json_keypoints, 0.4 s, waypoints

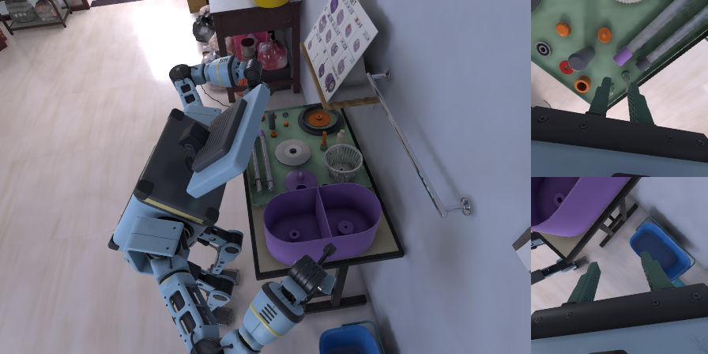R 524 -257 967, 11 35 -93, 95 -32 -1, 60. L 215 558 886, 0 -2 -100, -64 -77 1, 26. Base. Camera 511 -683 1959, -15 62 -77, 99 14 -7
{"right": {"points": [510.5, -300.0, 1078.9, 485.8, -244.6, 967.8, 561.7, -270.3, 967.0]}, "left": {"points": [214.0, 560.7, 1006.3, 200.0, 540.2, 886.6, 229.2, 575.7, 886.0]}, "base": [0.0, 0.0, 0.000]}

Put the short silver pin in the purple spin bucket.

{"right": {"points": [509.6, -299.1, 1078.6, 485.5, -244.1, 967.2, 561.4, -269.8, 967.0]}, "left": {"points": [154.2, 612.3, 939.3, 138.2, 595.1, 819.4, 168.5, 629.7, 819.2]}, "base": [-0.1, 0.0, 0.000]}
